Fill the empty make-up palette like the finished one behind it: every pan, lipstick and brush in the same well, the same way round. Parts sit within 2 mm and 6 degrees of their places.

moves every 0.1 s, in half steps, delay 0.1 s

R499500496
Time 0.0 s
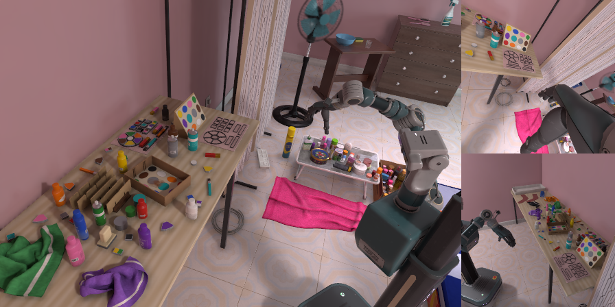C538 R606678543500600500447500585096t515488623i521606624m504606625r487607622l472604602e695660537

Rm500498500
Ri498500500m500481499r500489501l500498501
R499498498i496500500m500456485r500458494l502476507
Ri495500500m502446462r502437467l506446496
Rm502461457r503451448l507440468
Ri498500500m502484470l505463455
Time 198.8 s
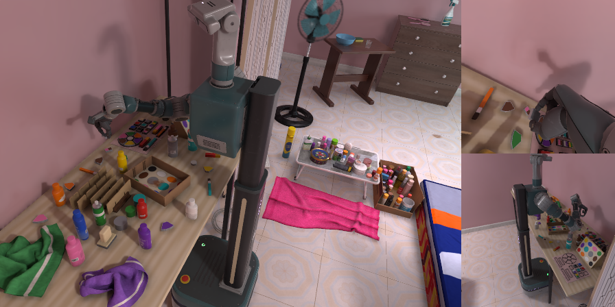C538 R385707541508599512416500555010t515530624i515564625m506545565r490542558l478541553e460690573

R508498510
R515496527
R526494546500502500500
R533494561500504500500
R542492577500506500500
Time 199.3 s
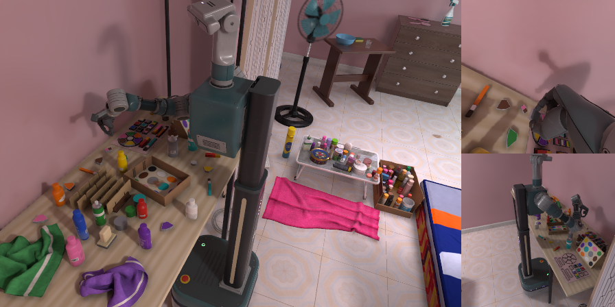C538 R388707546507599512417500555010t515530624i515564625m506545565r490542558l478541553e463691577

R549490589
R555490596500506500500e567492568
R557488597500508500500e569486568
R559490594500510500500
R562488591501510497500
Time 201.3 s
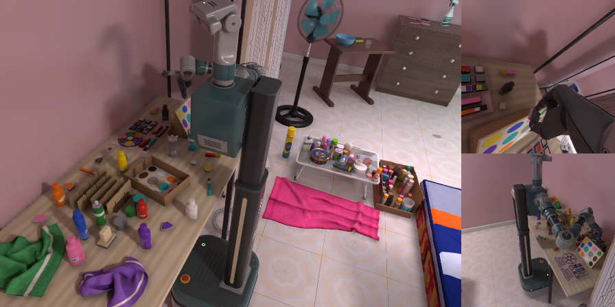C538 R460697623512599505465500594010t515530624i516564625m506545565r490542558l478541553e543663614

R599540539501536497500
R591558533501536497500
R588570530501534497500
R585572529502534499500
R585572529502532499500e549528439
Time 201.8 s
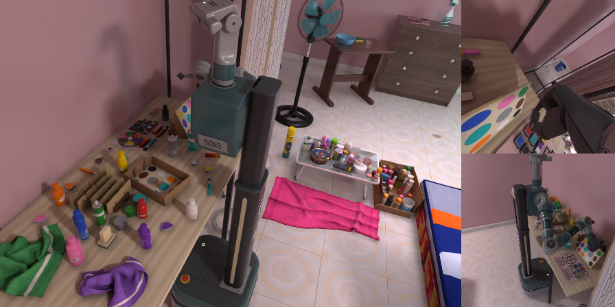C538 R483708633514599500496501600010t515530624i515564625m506545565r490542558l478541553e559677598

R585570527502532499500e541520444
R580566526502532499500e534518451
R575562522500530500500e525516456
R565554518500526500500e517516463
R553546514502522499500e506524462
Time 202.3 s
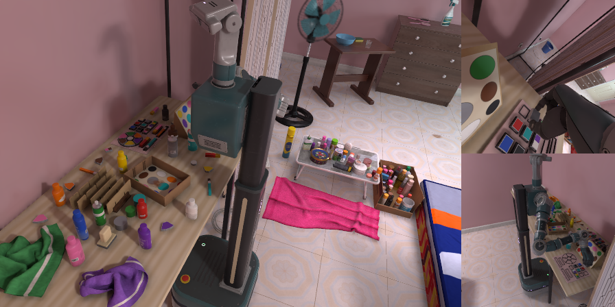C538 R504725640513599497523500597010t515530624i515564625m506545565r490542558l478541553e569683584

R539542510501516497500e501526470
R525536506500510500500e498518482
R511528503
R504518499
R497508499502500499500
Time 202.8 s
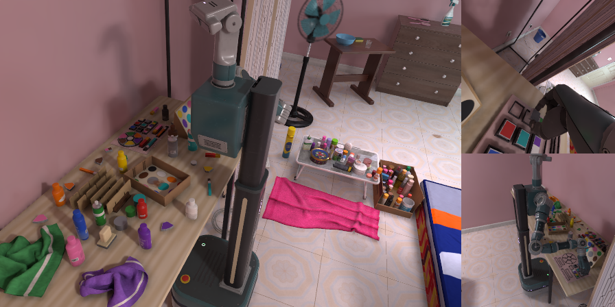C538 R514736643512599495536501593010t515530624i515564625m506545565r490542558l478541553e570687578

R497502499
hold
R499500498
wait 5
R497500497
hold
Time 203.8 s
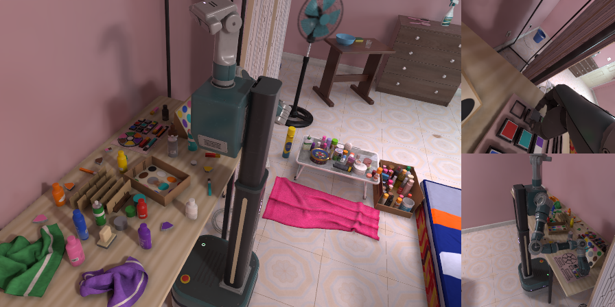C538 R514737643513599495536500593010t515530624i515564625m506545565r490542558l478541553e570688577

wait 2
R499498498
R499498496
R501500496500498500500
R501504496
R499506496
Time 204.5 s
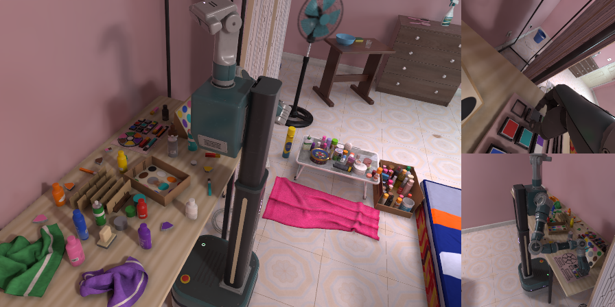C538 R514737643513599495535500594010t515530624i515564625m506545565r490542558l478541553e570688577

R497506499
R497506499
R500504500
R499504498
hold
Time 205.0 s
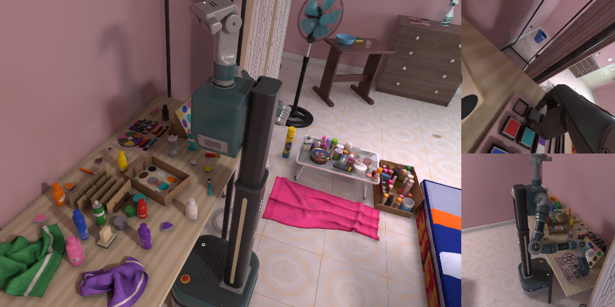C538 R513739643513599495535500594010t515530624i516564625m506545565r490542558l478541553e570688577

R499500498
hold
hold
Rt501505499i500496499
Rt500501500i500499500
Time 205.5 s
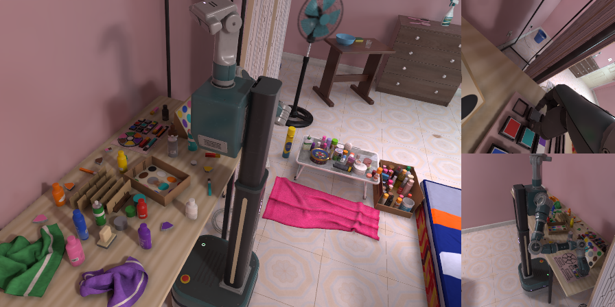C538 R513739642513599495535500594010t515530624i515564625m506545565r490542558l478541553e570688576

Rt500499500i500501500
Rt500498500i500501500
Rt500498500i500502500
Rt500498500i500502500
Ri500502500
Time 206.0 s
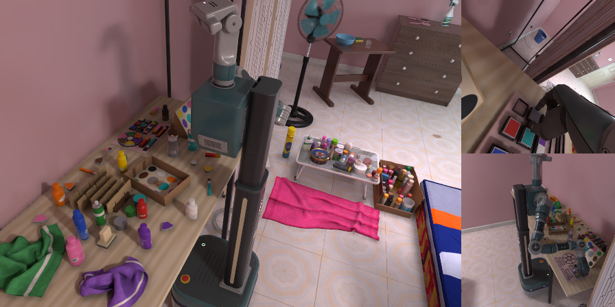C538 R513739642513599495535500594014t515527625i515567626m506545565r490542558l478541553e570688576

Rm500500502r500499502l500500501
Rt500499500m500499505r500500502
R499498498m500499507r501497504l501498503
Rr501498504l501498503
R499496498m500499503l501498503
Rm500500502r500500502l500500502
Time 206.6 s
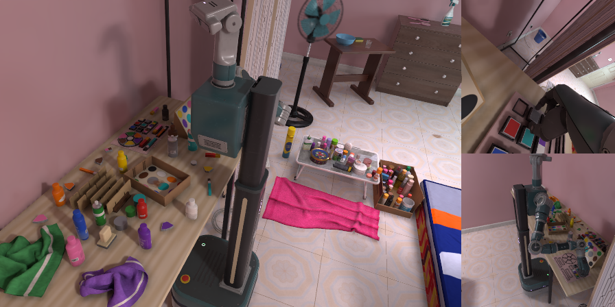C538 R514739642513599495535500594015t515526625i515569626m506543571r491539562l479539556e570688576

R499496498m500500502l500500502
R499496498r499500502
R499494498l500500501
R497492499r500501501l500501501
R498488501r500501501
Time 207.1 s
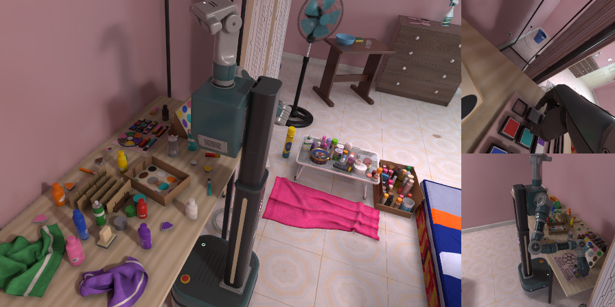C538 R514738642513599495535500594015t515526625i515568626m506543573r490539565l479538558e570688576

R499486498
hold
hold
hold
hold
R498498501e485524486
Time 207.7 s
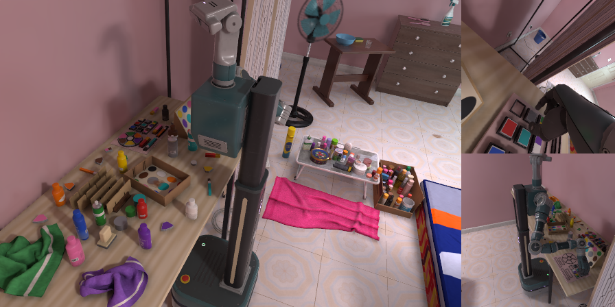C538 R514736642513599495535500594015t515526625i515568626m506543574r490540566l478539559e570688577

Re472548467
R497500499e463560458
Re461554460
hold
hold
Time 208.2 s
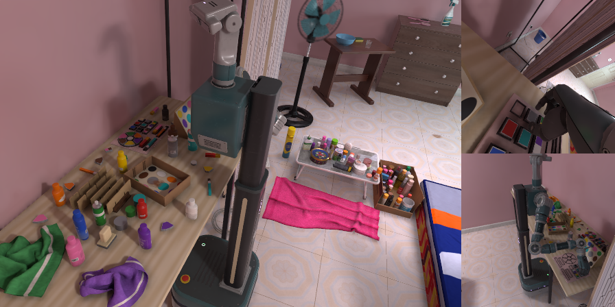C538 R513736642512599495535500594015t515526625i515568626m506543574r490540566l478539559e564698569

hold
R497484499t500495500i499504500
R494468500t500494500i499505500
R480454509500496500500i500504500m500500501
R463450521500492500500
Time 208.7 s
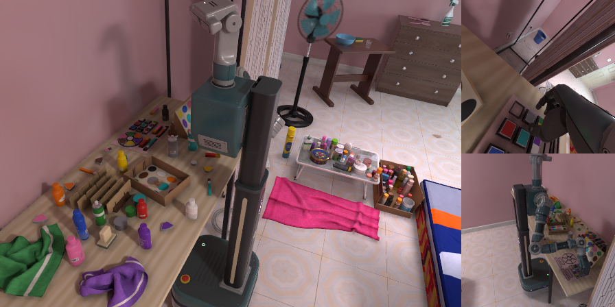C538 R513733643513599496535500594021t515522625i515572626m506543574r490540566l478539559e563699569

R439442533500488500500
R425440540501484502500
R416434540501478502500
R416432539501470502500
R416428532501462504500e465462566
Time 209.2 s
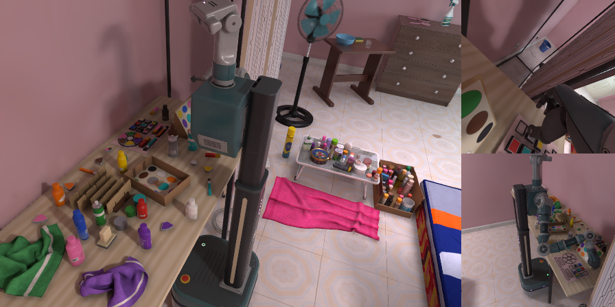C538 R498719651512599497523500597024t515520625i515573626m506543574r490540566l478539559e554696584

R420426526499454504500
R425426516499444504500
R431432508500438506500
R439452501500434506500
R448472496500432506500
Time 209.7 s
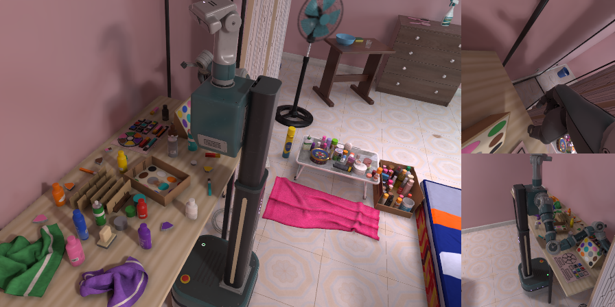C538 R478701657510599501481501598024t515520625i515573626m506543574r490540566l478539559e547686599

R457488491497434505500
R463494485497434505500
R467498484497434505500
R471498482497434505500
R473500482497434503500
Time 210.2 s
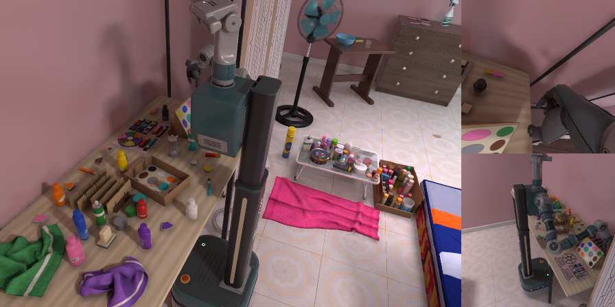C538 R466697656505600504429501571024t515520625i515573626m506543574r490540566l478539559e547683601

R474500479497434503500
R476500478497434503500
R478500478497434503500
R479502475496434501500
R479504475496432501500
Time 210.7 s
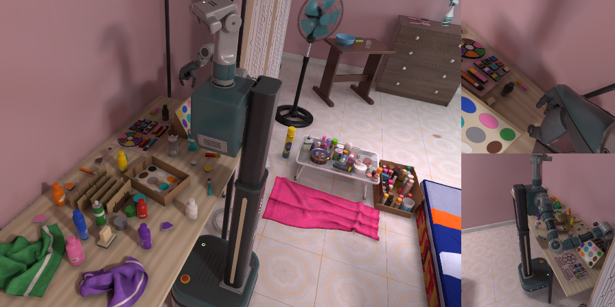C538 R459698651501600503402500520024t515520625i515573626m506543574r490540566l478539559e546679604

R479508475496432501500
R481512475498434501500
R482520472498434501500
R484530472498434501500
R484542472498434501500
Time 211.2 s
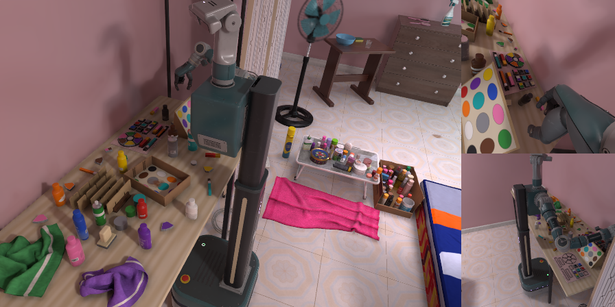C538 R454701645500600501407500462024t515520625i515573626m506543574r490540566l478539559e538673611

R484552472500434500500
R484556472500434500500
R484556472500432500500
R484556470501432502500
R485556469501434502500
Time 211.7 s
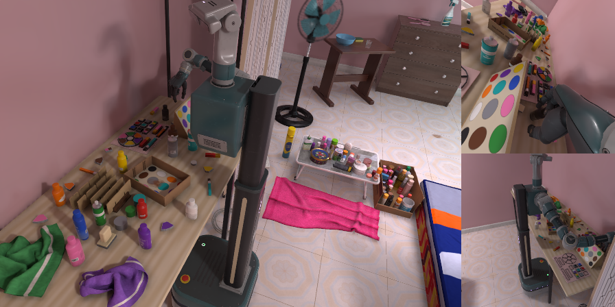C538 R450714639500600500444500417024t515520625i515573626m506543574r490540566l478539559e524674613

R486554471500436500500e437510496
R487550473500440500500e443498500
R490544476500448500500e453488505
R493540479500454500500e460492501
R495536485503464501500
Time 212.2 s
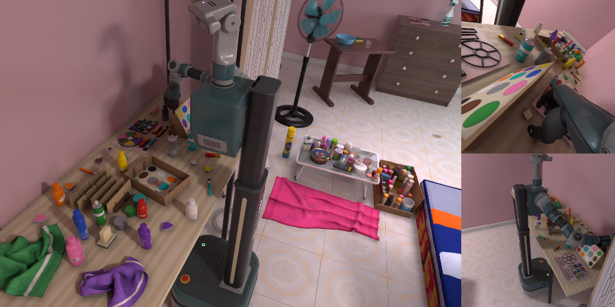C538 R446728632500600499495499400024t515520625i515573626m506543574r490540566l478539559e510676613

R496534487501474502500
R499528490500486500500
R501520496
R501510497
R501504497
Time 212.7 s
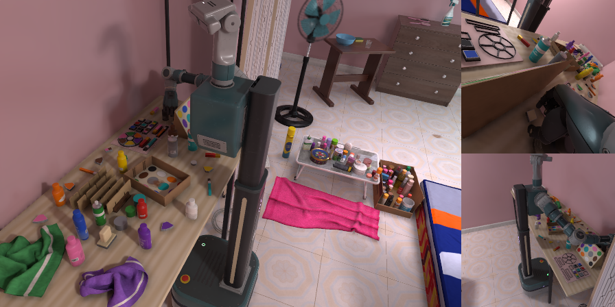C538 R445736630500600500515500401024t515520625i515573626m506543574r490540566l478539559e504677612

hold
hold
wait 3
R503498497
hold
hold
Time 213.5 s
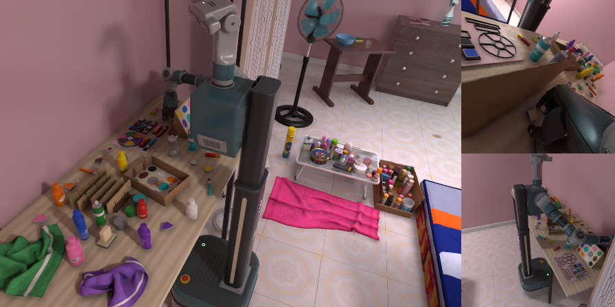C538 R445737630500600500515500401024t515520625i515573626m506543574r490540566l478539559e504678611

hold
R500498494
R501500489
R502502487500498500500
R502504487
R501506489
R500510494
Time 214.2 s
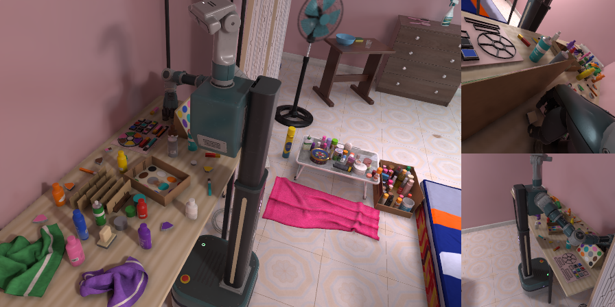C538 R445737628500600500515500401024t515520625i515573626m506543574r490540566l478539559e505678611

R501510497
R501510497
R501510497
R503512497
R501510497
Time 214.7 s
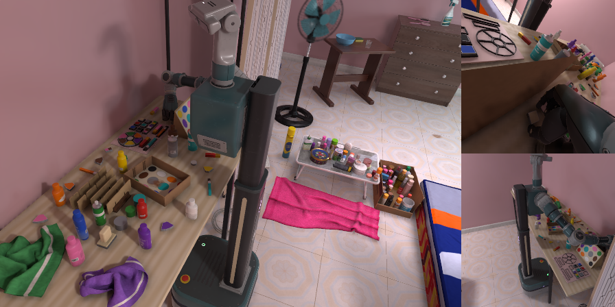C538 R445740628500600499515499401024t515520625i515573626m506543574r490540566l478539559e504679610

R501510497
R501510497
R501498497
hold
R501498497
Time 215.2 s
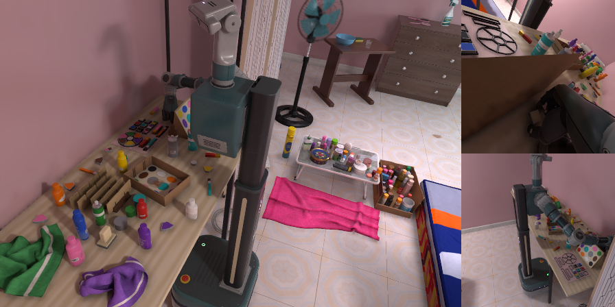C538 R445741628500600500515500401024t515520625i515573625m506543574r490540566l478539559e504680610

hold
hold
Rt500501500
Rt500506500i500496500
Rt500507500i500495500
R501496497i500494500
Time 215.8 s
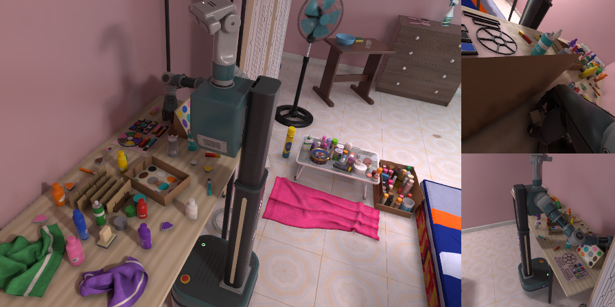C538 R445741628500600500515500401022t515521625i515573626m506543574r490540566l478539559e504680610

Rt500501500i500499500
Rt500505499i500495499m500500499
Ri501494498m500500497r500500497l501500498
Rt500506499
Rm500500497r500500497l501500497
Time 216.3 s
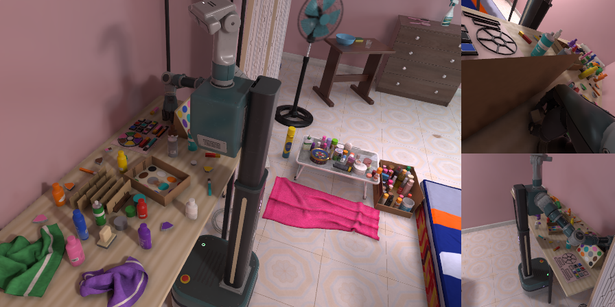C538 R445741628500600499515499401017t515524625i515569625m506543573r490540565l479539559e504680610

Rm500500497r500501498
Rt501506499i500495500r500501498l500501498
hold
hold
hold
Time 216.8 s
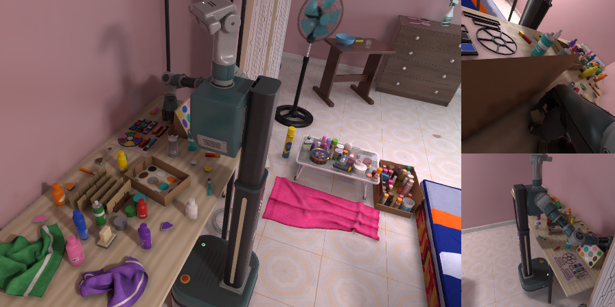C538 R445741628500600499515499401017t515525625i515570626m507543569r490541561l479540555e504680610

R501484497
R501466496
R497448484501508502500
R489440468501518502500
R477440442500536500500e540480514
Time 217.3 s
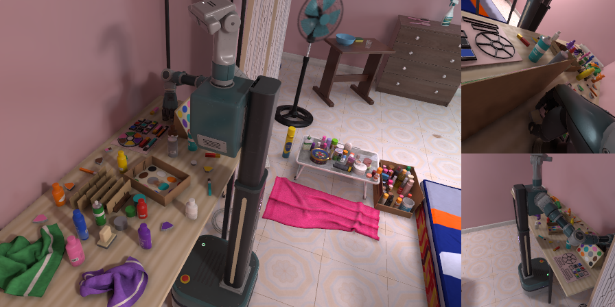C538 R444736627500600500514500401017t515525625i515570626m507543569r490541561l479540555e506678611

R467444418499552498500e546482512
R461452401499562498500
R457456396498564501500
R455458395499564503500i500493498m500501499r500501499
R455458397499566503500t500507498m500501498l500500499
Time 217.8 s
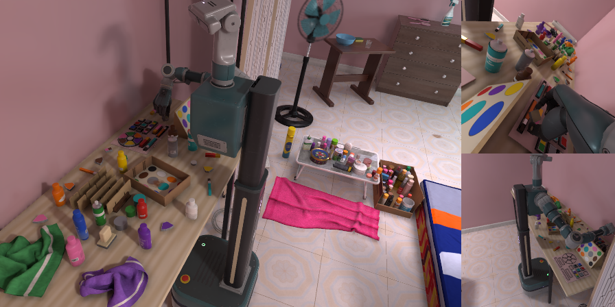C538 R436722607501600500471501404017t515525625i515570626m507543569r490541561l479540555e517676613

R455458397500566500500t500509498i501491498m500501498r500501498
R455458397500566500500m500500498r500501498l500501498
R455458395498566501500m500500498
R456460394499564503500m500500498r500500498
R459460402499560503500
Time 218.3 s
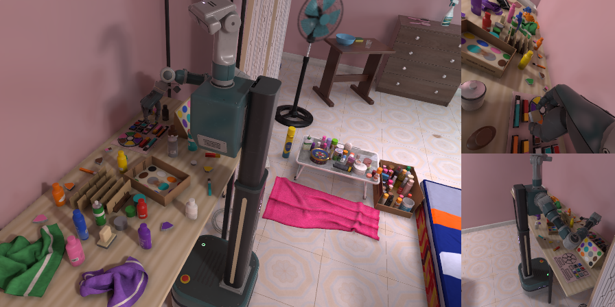C538 R424712582501600500424501435017t515525624i515569625m507544566r490542559l478541553e519678612

R462464411500554500500
R468468424500548500500
R473476437500540500500
R482490451500530500500
R489504466500522500500
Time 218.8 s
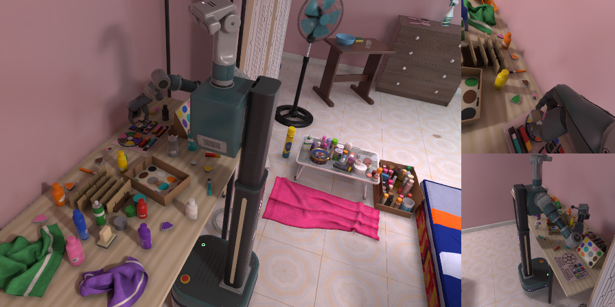C538 R415704561500600500403500475017t515525624i515569625m507544565r490542557l478541553e504687605

R494506481t500507499i501493499r499500500
Rt500506499i501494499m500500501r500500501l500499501
Rm500500502r500500502
R501500497500500500500l501499501
Rm500500502r500500502l501500501 B499501499
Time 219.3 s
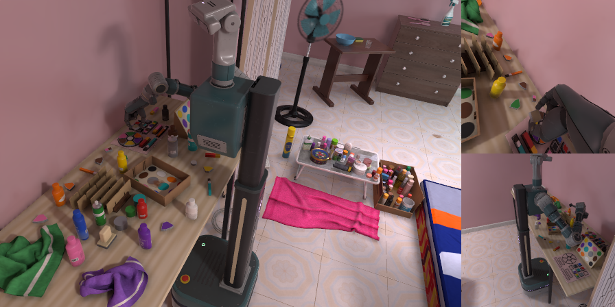C538 R413704557500600500401500484017t514525625i515569626m507544566r490542558l478540553e500690602

B494505490
B486513472
B476522453
B469529440
B466532436
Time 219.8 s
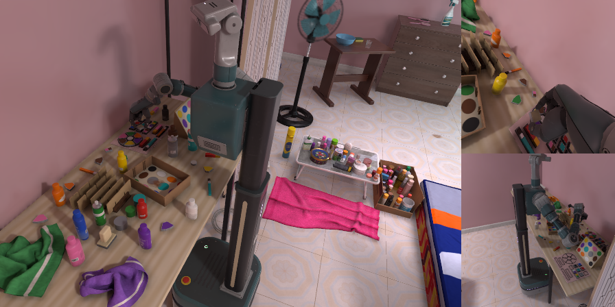C538 R420705558500600500400500491017t514525625i515569626m507544568r490542560l479540554e510690597

B468530439
B475524451
B485514470
hold
hold
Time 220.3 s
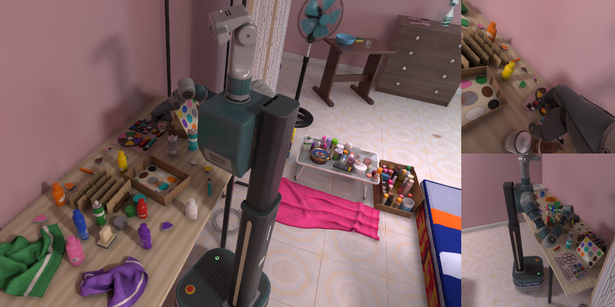C538 R443704556500600500401500510017t514525625i515569626m507544568r490542560l479540554e538690578

hold
hold
hold
hold
hold
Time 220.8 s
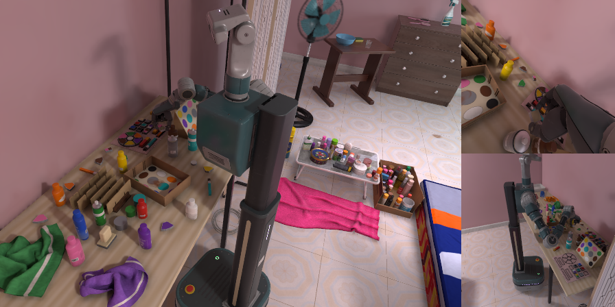C538 R442705557500600500400500510017t514525625i515569626m507544568r490542560l479540554e538690579

hold
R509500509500508500500
R518498523500516500500
R532498540500524500500
R541500554500532500500
